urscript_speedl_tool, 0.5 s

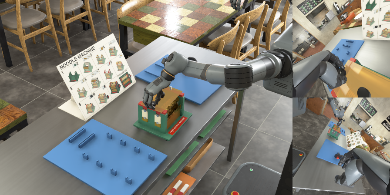R 534 829 2003, 1 100 1, -82 1 -57, 31, tips 17 23 123, 26 70 125, 6 70 125, -15 70 121. L 29 1007 1342, -1 100 -1, 86 1 50, 20, tips 17 -30 123, 25 -66 125, 6 -67 124, -14 -61 121. Base. Camera 1172, 0 59 81, 100 0 0

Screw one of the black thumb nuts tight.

speedl(in_tool([0.000, -0.001, -0.001, 0.00, 0.00, 0.00]), a=5) # right
rq_move(174) # right
set_thumb([0.000, 0.000, 0.000]) # right
set_index([0.000, 0.000, 0.000]) # right
set_middle([0.000, 0.000, 0.000]) # right
set_ring([0.000, 0.000, 0.000]) # right
speedl(in_tool([0.002, 0.002, -0.001, 0.00, -0.01, 1.85]), a=5) # left
rq_move(240) # left
set_thumb([-0.001, 0.020, 0.009]) # left
set_index([0.000, -0.013, 0.005]) # left
set_middle([0.000, -0.007, 0.003]) # left
set_ring([0.000, 0.000, 0.000]) # left
set_base([0.000, 0.000, 0.002])
